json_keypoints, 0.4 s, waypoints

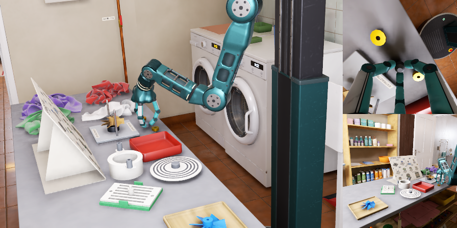R 413 -248 842, 0 0 -100, -50 86 0, 24, tips 0 -20 152, 18 10 152, -17 10 151. Base. Camera 625 1483 1514, -17 -92 -35, -98 20 -7
{"arm": {"points": [413.7, -248.3, 961.7, 424.4, -267.4, 841.7, 402.3, -229.6, 841.7], "thumb": [0.0, -20.2, 152.1], "index": [17.5, 10.1, 152.0], "middle": [-17.5, 10.1, 151.5]}, "base": [0.0, 0.0, 0.000]}

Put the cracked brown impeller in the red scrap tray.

{"arm": {"points": [436.4, -246.6, 1022.9, 450.1, -270.9, 903.0, 422.0, -222.8, 902.9], "thumb": [0.0, -27.0, 152.1], "index": [23.0, 13.5, 152.0], "middle": [-22.9, 12.9, 152.0]}, "base": [0.1, 0.0, 0.001]}
